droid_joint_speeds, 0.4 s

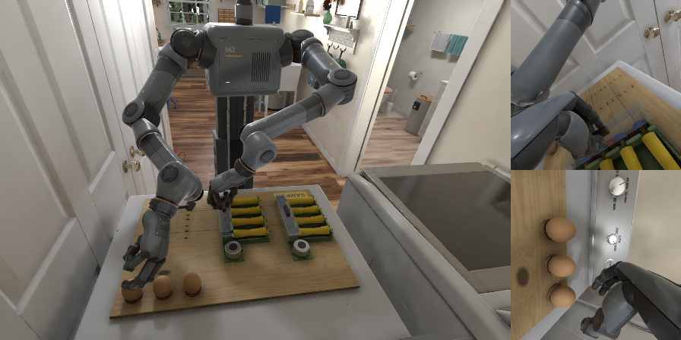R joints 31 41 -40 75 -4 -63 15, 685 -403 1036, 8 -77 -63, 98 18 -10, 53, tips 17 12 124, 27 82 125, 6 81 125, -13 40 67. L joints 73 23 -88 87 88 -35 -19, 489 -163 1015, 1 -1 -100, 5 100 -1, 9, tips 15 -34 123, 25 -61 126, 6 -57 122, -14 -43 56. Torso joints 851. Base. Camera 1093 -257 1546, -80 25 -55, 27 96 5

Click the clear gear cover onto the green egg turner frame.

[0.00, 0.00, 0.00, 0.01, 0.00, 0.00, 0.00, 0.46, 0.000, 0.000, 0.000, 0.000, 0.000, 0.000, 0.000, 0.000, 0.000, 0.000, 0.000, 0.000, -0.02, -0.01, -0.02, -0.02, -0.03, 0.03, 0.01, 1.00, 0.000, 0.000, 0.000, 0.000, 0.000, 0.000, 0.000, 0.000, 0.000, 0.000, 0.000, 0.000, 0.000, 0.000, 0.000, 0.002]
